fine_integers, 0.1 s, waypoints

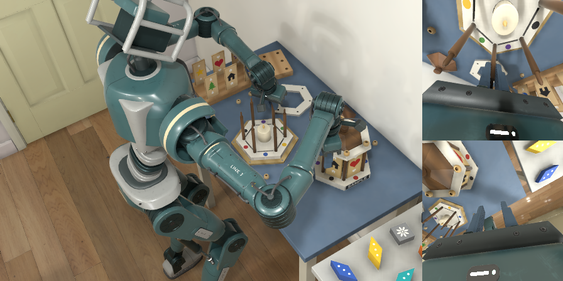R 340 -412 242, 0 0 -100, -42 -91 0, 36. L 426 -49 116, 26 14 -96, -45 89 0, 10. Base. Camera -323 -1111 1413, 28 61 -74, 84 -53 -12
34026,-41165,24236,30686,-6724,31,3633,42620,-4943,11571,-6645,27691,1028,1017,0,0,0

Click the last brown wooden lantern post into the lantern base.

34039,-41193,24265,30720,-6695,-18,3633,42611,-4954,10500,-6643,27689,1024,18,28,4,2
